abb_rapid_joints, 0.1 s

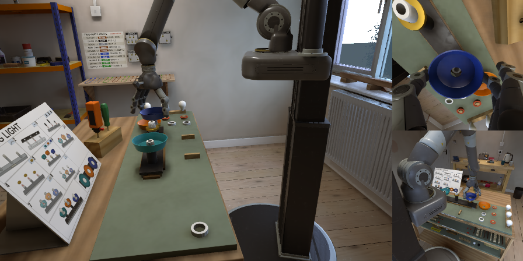R joints 1 43 5 110 -15 32 20, 565 21 149, 0 0 -100, 94 -33 0, 112, tips 0 -73 176, 30 96 176, 0 62 178, -30 95 176. Torso joints 889. Base. Camera 124 1091 476, 21 -91 -35, -98 -21 -3
MoveAbsJ [1.3,42.7,4.7,110.3,-15.5,31.7,19.9], vmax, fine, tool0;
g_MoveTo 111.8;
Set_thumb [0.0,-73.1,176.0];
Set_index [30.3,95.5,176.3];
Set_middle [0.0,62.0,177.8];
Set_ring [-30.3,94.9,176.1];
Set_torso [889.0];
Set_base [0.0,0.0,0.0];

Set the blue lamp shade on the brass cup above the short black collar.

MoveAbsJ [1.1,42.9,4.5,110.2,-15.5,31.5,20.2], vmax, fine, tool0;
g_MoveTo 96.9;
Set_thumb [0.0,-60.7,177.7];
Set_index [30.3,95.4,176.4];
Set_middle [0.0,42.2,177.3];
Set_ring [-30.3,95.0,176.0];
